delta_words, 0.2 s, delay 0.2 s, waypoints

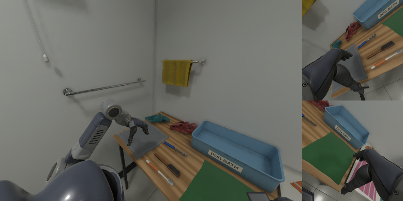R 295 380 98, 0 100 0, 65 0 76, 96, tips 15 -12 123, 21 106 124, 4 106 125, -13 107 122, -28 104 102. L -66 384 420, 0 100 0, -71 0 -71, 96, tips 15 12 123, 21 -106 124, 4 -106 125, -13 -107 122, -28 -104 102. Base. Head 45 22. Camera 574, 0 38 93, 100 0 0

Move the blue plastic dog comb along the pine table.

R right 3 near 10 tipaway 0 L right 0 tipaway 0 B506511497 E498503
